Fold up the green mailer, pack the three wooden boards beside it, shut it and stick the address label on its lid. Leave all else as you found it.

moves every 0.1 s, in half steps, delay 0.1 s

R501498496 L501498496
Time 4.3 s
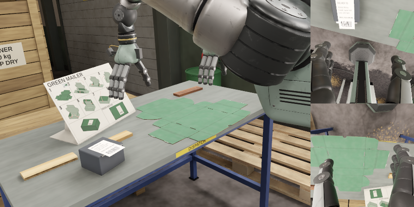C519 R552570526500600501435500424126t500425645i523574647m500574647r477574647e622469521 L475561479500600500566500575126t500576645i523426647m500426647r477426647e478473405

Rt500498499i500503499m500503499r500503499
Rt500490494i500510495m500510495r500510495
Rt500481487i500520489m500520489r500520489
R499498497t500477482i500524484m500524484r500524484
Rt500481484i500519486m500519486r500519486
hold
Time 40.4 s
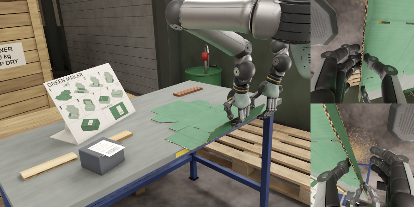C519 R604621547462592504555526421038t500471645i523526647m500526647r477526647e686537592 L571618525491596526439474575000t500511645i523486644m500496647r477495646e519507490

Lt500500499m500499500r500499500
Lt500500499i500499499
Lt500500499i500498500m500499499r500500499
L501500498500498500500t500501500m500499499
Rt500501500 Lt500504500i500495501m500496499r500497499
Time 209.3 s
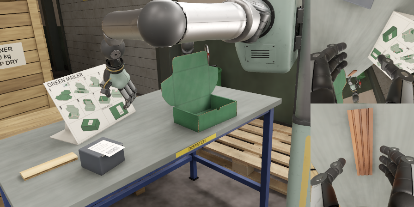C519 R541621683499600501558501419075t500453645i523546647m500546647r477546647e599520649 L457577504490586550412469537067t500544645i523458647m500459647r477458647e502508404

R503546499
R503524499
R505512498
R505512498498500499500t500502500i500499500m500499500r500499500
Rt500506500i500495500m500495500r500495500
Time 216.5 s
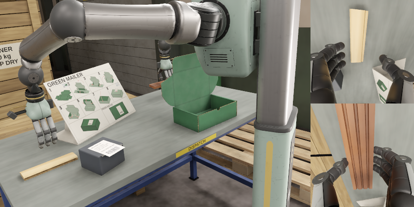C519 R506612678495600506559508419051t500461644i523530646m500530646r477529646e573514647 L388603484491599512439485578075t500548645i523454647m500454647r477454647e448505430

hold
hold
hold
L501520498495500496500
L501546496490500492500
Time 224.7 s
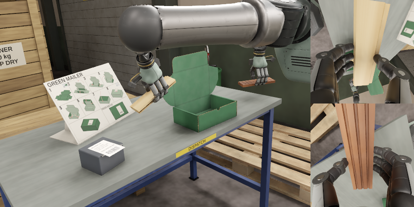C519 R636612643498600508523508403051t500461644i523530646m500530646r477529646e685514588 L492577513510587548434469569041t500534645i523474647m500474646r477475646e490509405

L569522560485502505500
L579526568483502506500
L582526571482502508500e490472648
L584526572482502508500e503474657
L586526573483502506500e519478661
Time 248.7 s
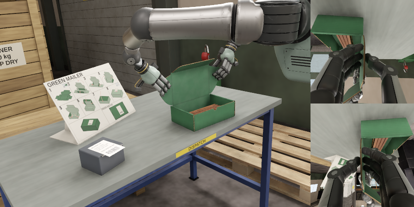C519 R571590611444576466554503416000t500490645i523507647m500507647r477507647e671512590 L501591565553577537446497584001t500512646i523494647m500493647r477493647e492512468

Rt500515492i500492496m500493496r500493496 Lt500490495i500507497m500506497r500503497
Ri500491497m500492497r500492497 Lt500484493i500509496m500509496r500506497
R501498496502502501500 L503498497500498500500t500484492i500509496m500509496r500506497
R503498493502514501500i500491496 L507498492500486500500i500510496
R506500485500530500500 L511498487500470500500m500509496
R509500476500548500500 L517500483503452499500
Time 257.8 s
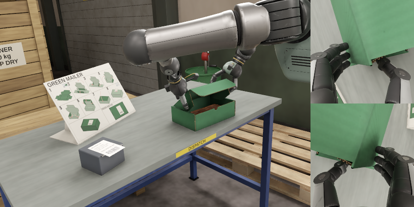C519 R571604588441581498427448543053t500463645i523536647m500534646r477535647e685524587 L523604555524581554513552416053t500536645i523464647m500465647r477465647e487526446

R501504496i500498500 L503506497502500501500
L501504498500500500500i500504500
Lt500501500
R503502499i500497500 L499500497
R509502504 L489490489t500501501i500505500
R518504509 L479472482
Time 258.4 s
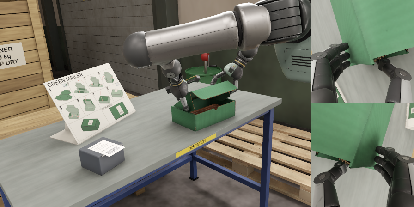C519 R571604588440580499427446542052t500464645i523537647m500535646r477535647e686525587 L523604555523580555513553416053t500536644i523463647m500465647r477465647e487527444

R523504513i500496500 L479440482496498500500e494462487
R524504511t500498501 L487412484494496500500i500500499
R520510503t500499500i500494499 L495400490492496499500i500498500
R514516497 L507400494490496498500
R511520493i500493499 L530414507487496500500i500498500
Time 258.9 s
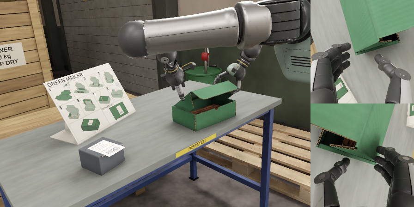C519 R576606590440580499427446542055t500463645i523538647m500536647r477535647e690526586 L519584551522583552515549414054t500537645i523467646m500465647r477465647e485515441

R511518493i500492499 L552430520487494500500e510452564
R507498505 L572440529485492499500
R501476520499500497500i500492499m500498500 L584450532483492500500
R488464538494498493500e468470511 L588456533485494501500
R476468553488494487500i500496500 L585462534487494500500
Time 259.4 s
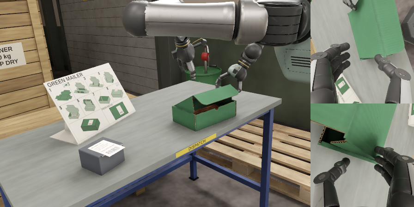C519 R576605592441581498427447543054t500463645i523532646m500535647r477535647e689523587 L536568557520589542521538410054t500537645i523465646m500465647r477465647e491504463

R464484561481492482500i500499500 L575488534490496498500
R459504564477490476500i500504501e372478516 L564516535494498498500
R459520557477490476500i500505501e357484506 L552528532498498499500
R462532545482494480500e362500493 L542528524
R473552522488496487500i500502500e391520483 L527520512
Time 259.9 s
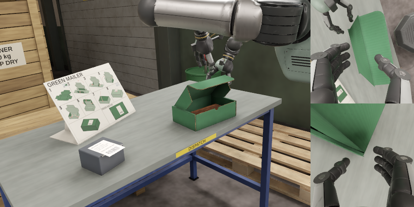C519 R567606608457587477415470544054t500463645i523534647m500535646r477535647e658519589 L554569567519591536524531408054t500537645i523465646m500465647r477465647e500503480

R482568496 L515508501
R493564478
R500548472
R503526475
R503512482
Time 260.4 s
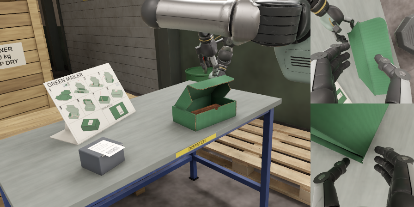C519 R564621606461588473414475544054t500463645i523535647m500535646r477535647e651527587 L557571568519591536524532408054t500537645i523465646m500465647r477465647e500504481

R503504486
hold
hold
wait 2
R499496497 L499498497
L496496499
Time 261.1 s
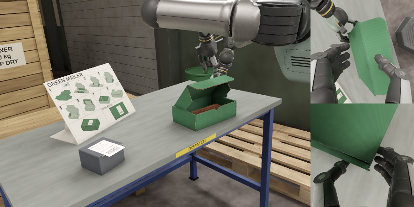C519 R564622604461588474414475544054t500463645i523535647m500535646r477535647e652527587 L557571568519591536524532408054t500537645i523465646m500465647r477465647e500504481

Rt500501500
hold
hold
L507506494500502500500
L512512490500504500500
L515514489500506500500
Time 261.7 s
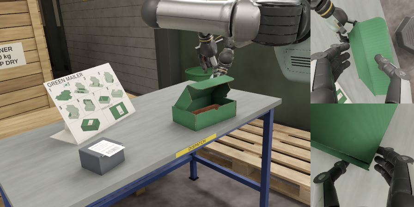C519 R564622604461588474414475544054t500463645i523535647m500535646r477535647e652527587 L558572567520591536523531408054t500537645i523465646m500465647r477465647e500505481

L513514488
L510516491
L505520493
L501530496e499514502
L499538497502502501500e496520499
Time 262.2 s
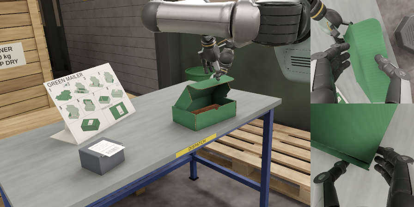C519 R564622604461588474414475544054t500463645i523535647m500535646r477535647e652527587 L560578566520591536521531408054t500537645i523465646m500465647r477465647e500508482

L499542497504500501500e498522499
L499544497506498502500
L499542497509498505500
Rt500501500 L499542497512498509500
L499546497512496509500
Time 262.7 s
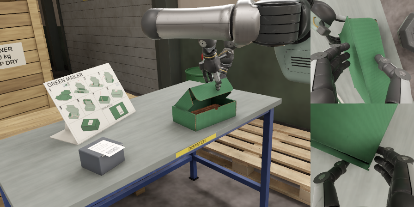C519 R564622604461588474414475544054t500463645i523535647m500535646r477535647e652527587 L559590566516590541521538410054t500537645i523465646m500465647r477465647e499514481

L498542499511496506500t500499500
Rt500501500 L498534499507498505500
L498526499
Rt500499500 L500512500
hold
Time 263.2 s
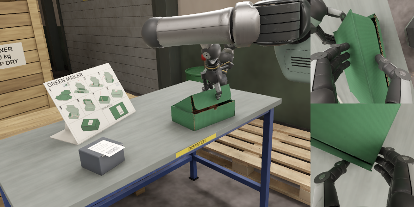C519 R564622604461588474414475544053t500464645i523536647m500535646r477535647e652528587 L559598566513588545521542412055t500537645i523465646m500465647r477465647e499520481

Lt500498500
Ri500498500
L497500501
L497504503501500498500
L494508504497502497500
L494512504495502496500
Ri500497499 L494516504493502495500t500498500
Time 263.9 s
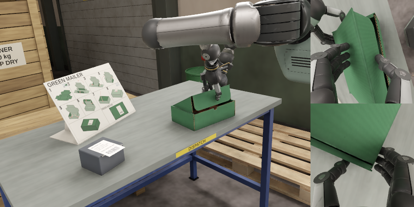C519 R564622604461588474414475544054t500463645i523536647m500535646r477535647e652528587 L559599566515589544521540411054t500537645i523465646m500465647r477465647e499521481

L499516497493502495500t500497500
L505514493493502495500
L506510489493502495500
Ri500497500 L506508489493502495500t500497500r500501500
Ri500496500 L505506493495502496500t500495499i500502500m500504499r500505500
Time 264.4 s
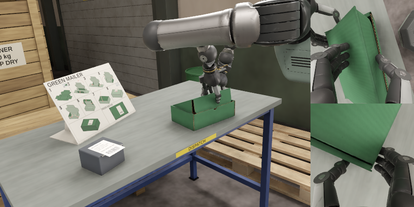C519 R564622604461588474414475545054t500463645i523536646m500535646r477535647e652528587 L559602565519590538521535409057t500538645i523465646m500463647r477461647e500522481

L504502495t500494499i500503500
L506498489
L508496479496500499500e500492500
L502492471489498500500
Ri500501500 L496490464484494503500t500496500i500502500m500504500r500507500
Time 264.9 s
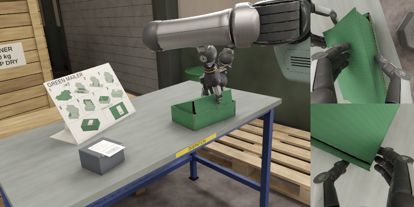C519 R564622604461588473414475544054t500463645i523533646m500535646r477535647e652527587 L560602563520591536521532408052t500535645i523467646m500465646r477461647e499520481

Ri500502500 L494490470484492503500m500504500
L496494477484494503500t500503500i500497500m500499500r500503499
Ri500502500 L499502485
L504510489m500497500
L507518486498500499500r500503500
